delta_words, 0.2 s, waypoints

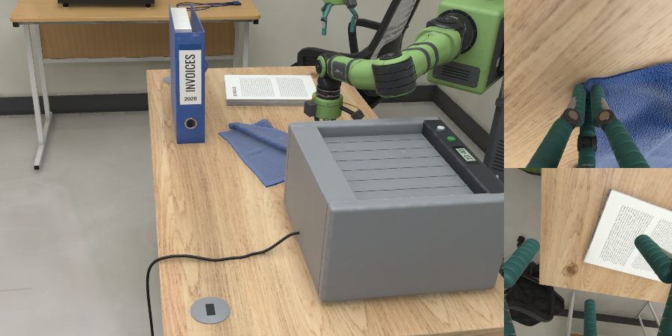R 275 614 2018, 0 100 0, -58 0 -81, 102. L 227 824 1651, 0 100 0, -7 0 -100, 7. Camera 839, 2 48 88, 100 -4 0

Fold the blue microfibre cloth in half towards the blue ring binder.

R right 0 L left 16 up 49 near 20 tipaway 0 close 1
